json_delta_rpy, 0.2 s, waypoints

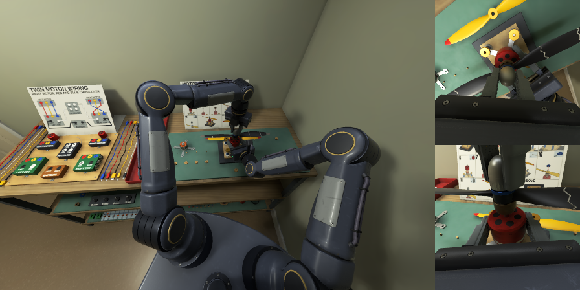R 545 114 115, 75 61 -26, 64 -77 1, 57. L 543 112 193, 1 0 -100, -18 -98 0, 27. Base. Head 20 52. Camera 45 27 716, 58 21 -79, 35 -94 0

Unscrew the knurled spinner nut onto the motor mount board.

{"right": {"position": {"x": 0.4, "y": -0.1, "z": 0.1}, "rotation": {"roll": 0.0, "pitch": 0.2, "yaw": -0.1}, "grip": 0.43}, "left": {"position": {"x": -1.0, "y": -0.6, "z": 0.1}, "rotation": {"roll": 0.0, "pitch": 0.1, "yaw": 29.4}, "grip": 0.00}, "head": {"pan": -0.1, "tilt": 0.0}}
